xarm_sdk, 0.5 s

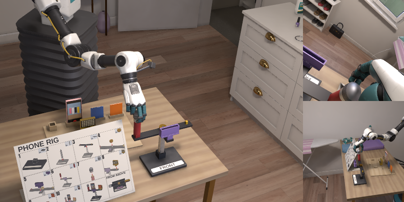R 590 -509 275, -1 0 -100, 66 -75 0, 41, tips 14 18 124, 24 73 125, 7 73 125, -10 43 56, -22 41 51. Base. Camera 1054 -1870 1373, -23 78 -58, 94 32 5
arm.set_servo_cartesian([590.2, -508.7, 274.8, -179.9, 0.5, 41.1])
arm.set_gripper_position(361)
arm.move_thumb(14.4, 17.6, 124.4)
arm.move_index(23.7, 73.4, 125.2)
arm.move_middle(6.6, 73.5, 125.2)
arm.move_ring(-9.7, 42.8, 56.4)
arm.move_little(-21.7, 41.3, 51.5)
base.move(0.0, 0.0, 0.0)

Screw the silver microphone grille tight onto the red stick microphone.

arm.set_servo_cartesian([590.5, -507.0, 275.2, -180.1, -0.1, 98.2])
arm.set_gripper_position(368)
arm.move_thumb(15.2, 18.1, 124.4)
arm.move_index(23.7, 74.4, 125.2)
arm.move_middle(6.6, 74.6, 125.2)
arm.move_ring(-9.8, 40.8, 63.4)
arm.move_little(-21.6, 40.2, 57.5)
base.move(-0.1, 0.1, 0.0)
